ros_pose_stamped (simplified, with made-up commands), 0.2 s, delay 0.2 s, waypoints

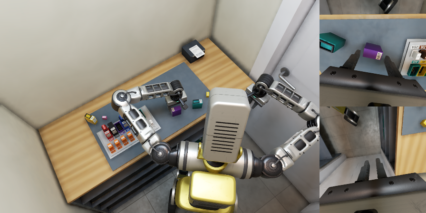R 410 -200 185, 0 0 -100, 70 72 0, 20. L 394 201 96, 0 0 -100, -46 89 0, 70. Base. Camera -249 120 1301, 46 13 -88, 15 -99 -6
right_pose: {position: {x: 0.4103, y: -0.1997, z: 0.1847}, orientation: {x: 0.377, y: 0.926, z: -0.001, w: 0.002}}
right_gripper: {position: 0.0196}
left_pose: {position: {x: 0.3943, y: 0.2014, z: 0.0957}, orientation: {x: 0.237, y: -0.971, z: -0.001, w: 0.002}}
left_gripper: {position: 0.0700}
base: {forward: 0.0000, left: 0.0000, turn_left: 0.000}

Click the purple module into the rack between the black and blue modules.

right_pose: {position: {x: 0.4105, y: -0.1998, z: 0.1846}, orientation: {x: 0.377, y: 0.926, z: 0.002, w: 0.003}}
left_pose: {position: {x: 0.3940, y: 0.2006, z: 0.0698}, orientation: {x: 0.231, y: -0.973, z: -0.003, w: -0.002}}
